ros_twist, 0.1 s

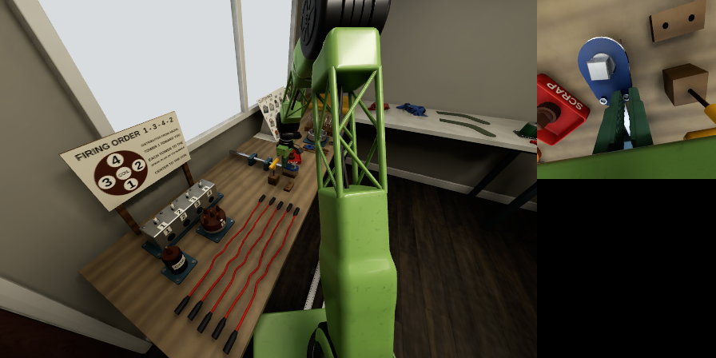R 783 49 53, 0 0 -100, -85 53 0, 9. Base. Head -4 40. Camera 25 189 605, 77 -6 -64, -7 -100 0

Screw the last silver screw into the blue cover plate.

twist: {linear: {x: 0.000, y: 0.000, z: 0.000}, angular: {x: 0.00, y: 0.00, z: -0.06}}
gripper: {position: 0.024}
cmd_vel: {linear: {x: 0.000, y: 0.000}, angular: {z: 0.00}}
head: {pan: 0.00, tilt: 0.00}
